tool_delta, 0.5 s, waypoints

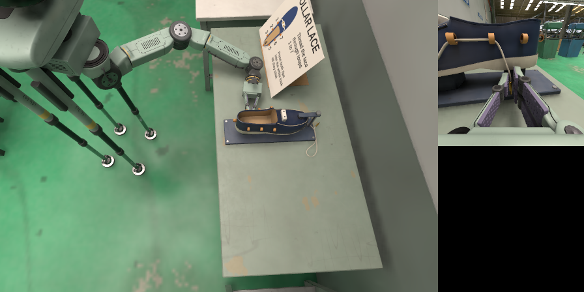R 139 976 526, -11 7 -99, -99 0 11, 8. Base. Camera 1024, 0 93 36, 100 0 0

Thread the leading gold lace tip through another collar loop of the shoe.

R500500498500500500501
